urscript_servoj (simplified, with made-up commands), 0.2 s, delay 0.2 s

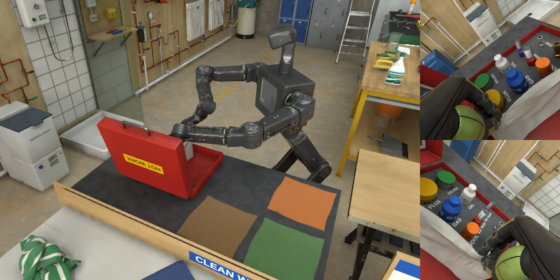R joints 91 15 -99 95 56 -97 119, 521 -39 130, 3 5 -100, 79 -61 -1, 0, tips 16 43 122, 24 53 125, 6 54 123, -10 43 56, -22 41 51. L joints 85 22 -88 51 106 -55 -26, 652 97 132, -7 -6 -100, -65 76 0, 0, tips 18 -42 123, 24 -49 125, 8 -52 125, -10 -43 56, -22 -42 51. Torso joints 408. Base. Camera 819 1230 996, -26 -79 -56, -95 31 1
right: servoj([1.5862, 0.2576, -1.7196, 1.6618, 0.9850, -1.6872, 2.0856])
right: rq_move(255)
right: set_thumb([0.016, 0.043, 0.122])
right: set_index([0.024, 0.053, 0.125])
right: set_middle([0.006, 0.054, 0.123])
right: set_ring([-0.010, 0.043, 0.056])
right: set_little([-0.022, 0.041, 0.051])
left: servoj([1.4871, 0.3903, -1.5343, 0.8986, 1.8482, -0.9568, -0.4452])
left: rq_move(255)
left: set_thumb([0.018, -0.042, 0.123])
left: set_index([0.024, -0.049, 0.125])
left: set_middle([0.008, -0.052, 0.125])
left: set_ring([-0.010, -0.043, 0.056])
left: set_little([-0.022, -0.042, 0.051])
set_torso([0.408])
set_base([0.000, 0.000, 0.0000])

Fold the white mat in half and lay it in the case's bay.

right: servoj([1.5786, 0.2609, -1.7517, 1.6531, 0.9733, -1.6534, 2.0955])
right: set_thumb([0.017, 0.057, 0.116])
right: set_index([0.021, 0.042, 0.120])
right: set_middle([0.005, 0.049, 0.121])
right: set_ring([-0.010, 0.043, 0.055])
right: set_little([-0.021, 0.041, 0.051])
left: servoj([1.4736, 0.3716, -1.5559, 0.8689, 1.8659, -0.9302, -0.4677])
left: set_thumb([0.017, -0.059, 0.115])
left: set_index([0.021, -0.039, 0.120])
left: set_middle([0.005, -0.042, 0.119])
left: set_ring([-0.011, -0.043, 0.056])
set_torso([0.407])
set_base([0.000, 0.000, -0.0004])
